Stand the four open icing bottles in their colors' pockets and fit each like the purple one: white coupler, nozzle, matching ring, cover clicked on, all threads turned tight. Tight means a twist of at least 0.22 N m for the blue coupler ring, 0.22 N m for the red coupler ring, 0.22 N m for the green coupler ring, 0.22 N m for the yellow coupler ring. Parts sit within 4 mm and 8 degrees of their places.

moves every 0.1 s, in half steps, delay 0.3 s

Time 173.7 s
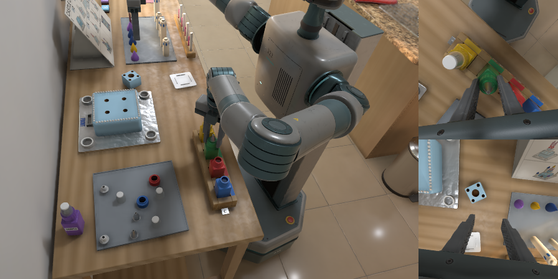C549 R439676541500600500480500598056e485632608 L518703428501600500584499446037e536611349

L500500500501642501500
L500500503501640501500
L500500503501634501500
L502498504501596501500e497516497
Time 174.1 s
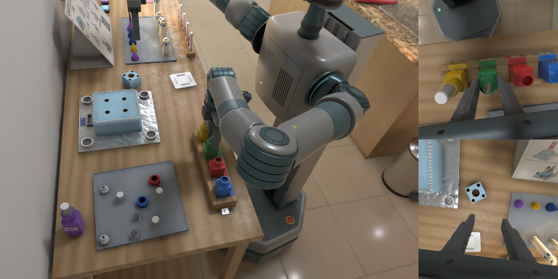C549 R439676541500600500480500598056e485632608 L518703427501600500518499402036e536616347

hold
hold
hold
hold
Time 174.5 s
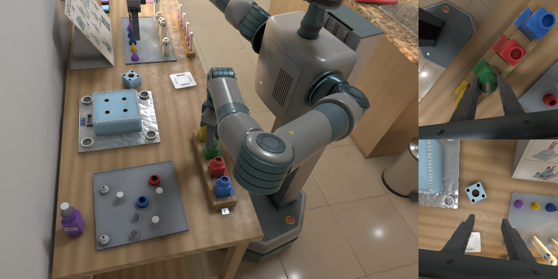C549 R439676541500600500480500598056e485632608 L517703427500600499453500412037e535619347

L503498503501504499511
L503496503
L504496501
hold
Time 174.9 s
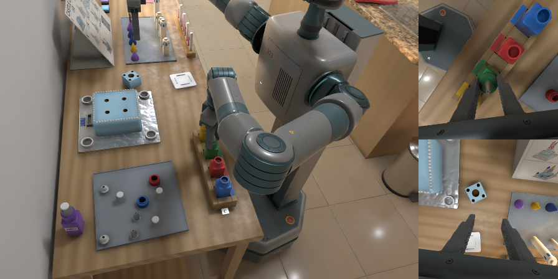C549 R439676541500600500480500598056e485632608 L517703427500600499449500414037e535619347

hold
L503494497
L503472500
L500444497
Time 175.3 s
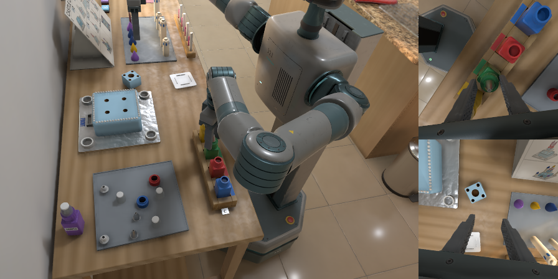C549 R439676541500600500480500598056e485632608 L518703428501600500448500415048e535619347

L487420485499496501500
L470416467500492500500
L445438441500488500500e543478471
L422466420501486501500e540504466
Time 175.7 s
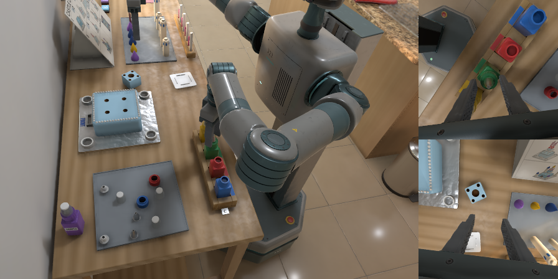C549 R439676541500600500480500598056e485632608 L517697427501600500448500415048e536617346

L408490405500486500500e531520466
L401498401500486500500e521528471
L401504401499486501500e513526480
L403510402499486501500e506528484
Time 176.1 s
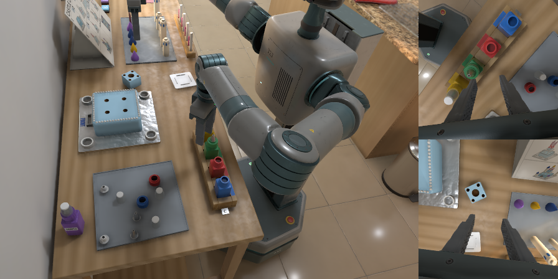C549 R439676541500600500480500598056e485632608 L507688418501600500454501411048e543612342

L406528405499486501500e498534490
L411548410499486501500
L425578422497486503500
L444598440497486503500
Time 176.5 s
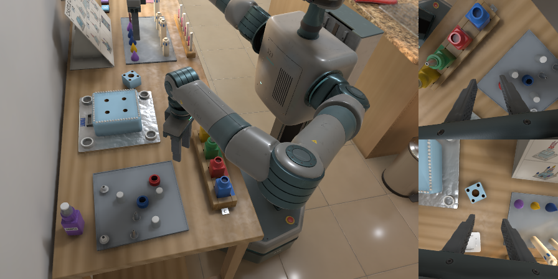C549 R439676541500600500480500598056e485632608 L490689401501600501461501408048e546617338

L466600463497488503500e483560498
L485586484499492501500e487546499
L496552496
L503526500
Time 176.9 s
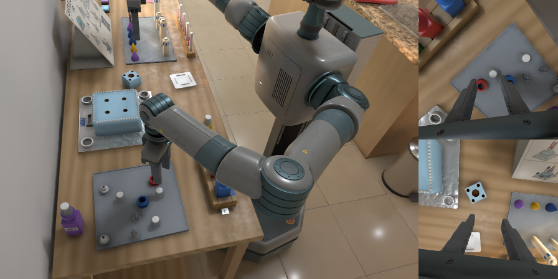C549 R439676541500600500480500598056e485632608 L478701389501600500469501405048e545625337

L503506500500498503500
hold
hold
hold
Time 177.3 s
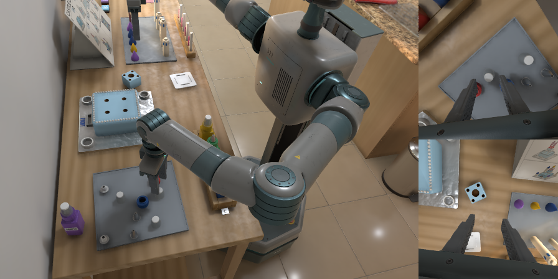C549 R439676541500600500480500598056e486632608 L476710388501600500471500404048e543631336

L503522500500500500495
L503544500
L503562500
L501562499
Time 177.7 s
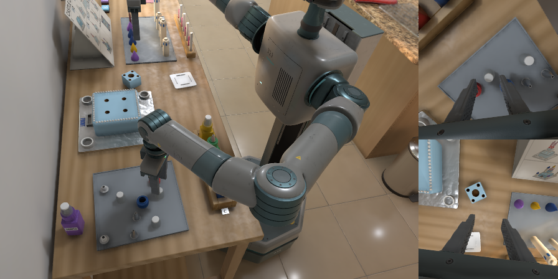C549 R439676541500600500480500598056e485632608 L476711388500600500472500404048e544631336

L503552500
L503540500
L503524500
hold
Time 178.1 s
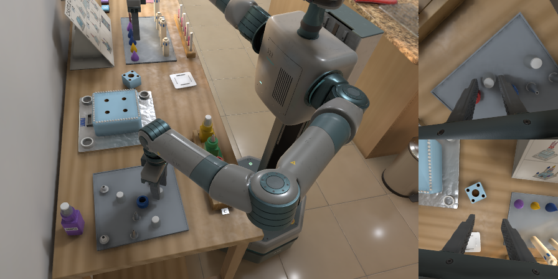C549 R439676541500600500480500598056e485632608 L476722388501600500472500404043e542638336

hold
L503498500500500500460
L503498500500500500460
L503498500500500500460
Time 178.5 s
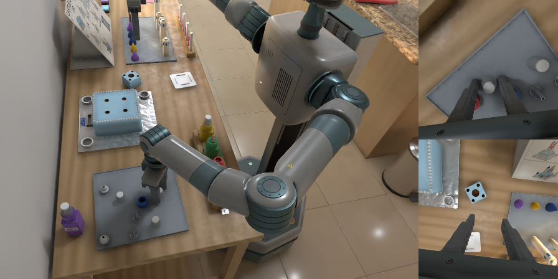C549 R439676541500600500480500598056e485632608 L476725388500600500472500404043e542640336

L501498499500500500490
L501498499500500500490
L503498500500500500490
L503498500
